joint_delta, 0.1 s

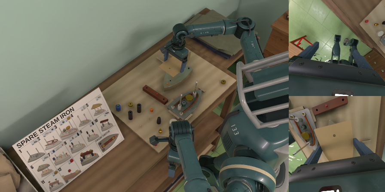R joints 109 72 -107 100 -82 86 -36, 445 -385 152, 5 7 -100, 89 -45 1, 99. L joints -26 132 53 130 -50 80 -115, 300 186 266, 0 0 -100, 0 -100 0, 110. Torso joints 349. Base. Camera 245 739 1361, 18 -58 -79, -95 -31 0

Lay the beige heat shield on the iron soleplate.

R512507518603508515599488 L500500500501500500500500
